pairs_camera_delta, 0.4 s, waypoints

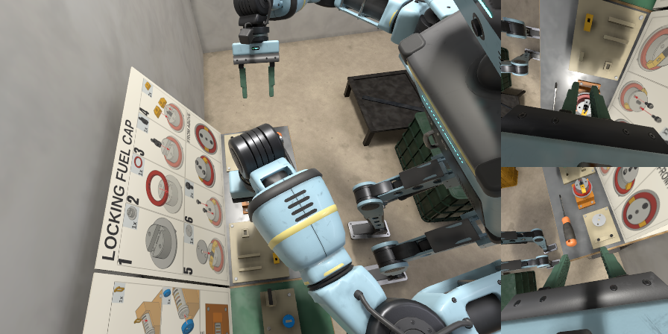R 20 -194 732, 6 91 40, -100 5 5, 58. L 24 83 621, 7 52 85, -99 12 1, 22. Base. Camera 649, -7 -52 -85

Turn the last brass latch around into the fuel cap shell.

R: position x=+0 y=+0 z=+0 rotation rx=+0.0 ry=+0.0 rz=+0.0 | L: position x=+23 y=+76 z=-32 rotation rx=+0.0 ry=-0.3 rz=-0.4 | base forward=+0 left=+0 turn_left=+0.0
